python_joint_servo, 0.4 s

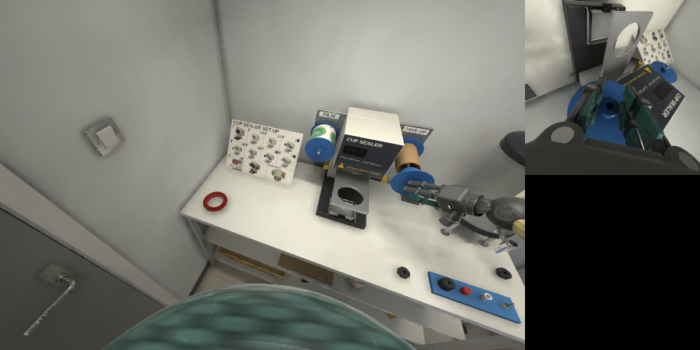R joints 117 105 53 122 99 29 -140, 618 -505 299, 73 44 -53, 18 62 77, 31. Torso joints 772. Base. Camera 131 5 842, 70 5 -72, 7 -100 0
arm.servo_j([2.047, 1.827, 0.927, 2.123, 1.731, 0.498, -2.442])
arm.gripper.move(0.031)
torso.move(0.772)
base.move(0.000, 0.000, 0.000)

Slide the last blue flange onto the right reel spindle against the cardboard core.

arm.servo_j([2.055, 1.807, 0.917, 2.101, 1.748, 0.490, -2.454])
arm.gripper.move(0.000)
